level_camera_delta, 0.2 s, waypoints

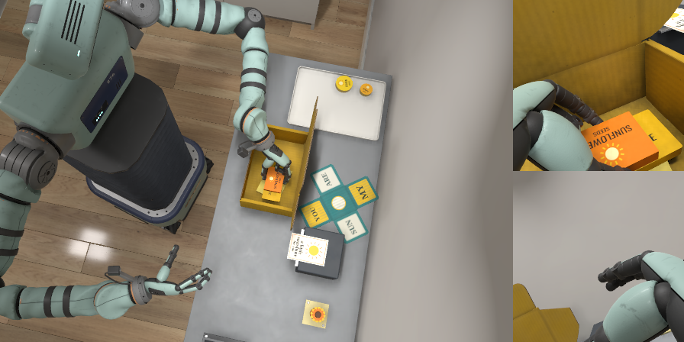R -154 1044 81, 61 13 78, 78 -27 -57, 81, tips 13 -10 103, 18 89 104, 3 90 105. L 52 1242 327, -12 84 -53, -98 0 21, 31, tips 13 -8 105, 13 -66 105, 5 -38 53. Base. Camera 1280, 0 96 27, 100 0 0

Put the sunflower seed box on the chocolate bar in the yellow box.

R500500500t500500500 L500501501500500500497t500499500i500500501m500500500 B500500500
